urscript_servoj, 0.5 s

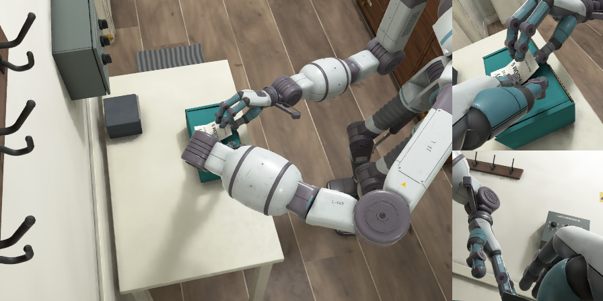R joints 15 3 -26 107 8 1 4, 647 111 133, 76 51 -40, 43 5 90, 19, tips 20 37 153, 30 77 155, 6 77 155. L joints 78 50 -68 88 93 -76 -43, 679 265 108, -21 20 -96, -20 95 24, 60, tips 88 -108 106, 47 -178 118, 9 -198 115. Torso joints 509. Base. Camera 713 953 1331, -4 -53 -85, -100 6 1
servoj([0.2622, 0.0604, -0.4624, 1.8656, 0.1424, 0.0174, 0.0681]) # right
rq_move(214) # right
set_thumb([0.020, 0.037, 0.153]) # right
set_index([0.030, 0.077, 0.155]) # right
set_middle([0.006, 0.077, 0.155]) # right
servoj([1.3693, 0.8728, -1.1909, 1.5281, 1.6309, -1.3242, -0.7489]) # left
rq_move(127) # left
set_thumb([0.088, -0.108, 0.106]) # left
set_index([0.047, -0.178, 0.118]) # left
set_middle([0.009, -0.198, 0.115]) # left
set_torso([0.509])
set_base([0.000, 0.000, 0.0000])

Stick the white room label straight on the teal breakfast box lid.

servoj([0.2701, 0.0556, -0.4606, 1.8734, 0.1418, 0.0008, 0.0677]) # right
rq_move(197) # right
set_thumb([0.022, 0.035, 0.154]) # right
set_index([0.030, 0.081, 0.155]) # right
set_middle([0.006, 0.081, 0.155]) # right
servoj([1.3652, 0.8684, -1.2020, 1.5117, 1.6164, -1.3324, -0.7546]) # left
rq_move(155) # left
set_thumb([0.088, -0.109, 0.107]) # left
set_index([0.047, -0.181, 0.112]) # left
set_middle([0.006, -0.189, 0.127]) # left
set_base([0.000, 0.000, -0.0001])
